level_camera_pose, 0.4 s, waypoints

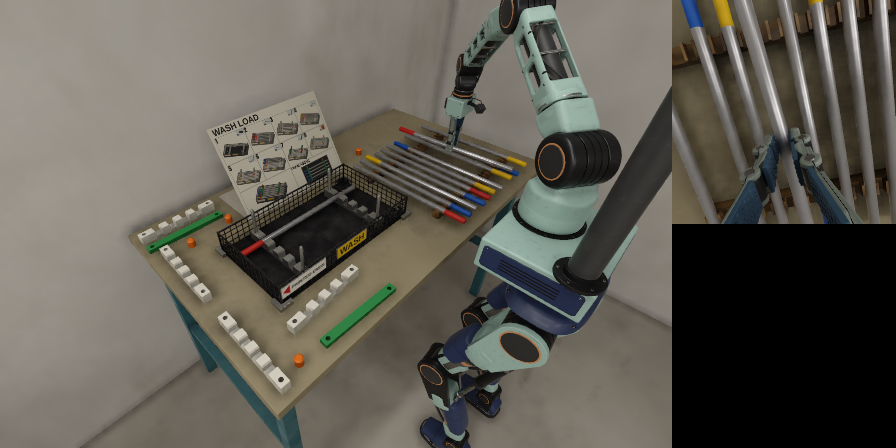R 416 660 1203, 0 100 0, -68 0 -73, 16. Base. Camera 752, -1 65 76, 100 1 0
R604665551500600500432500427016 B500500500

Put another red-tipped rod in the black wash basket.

R592649542500600500453500412000
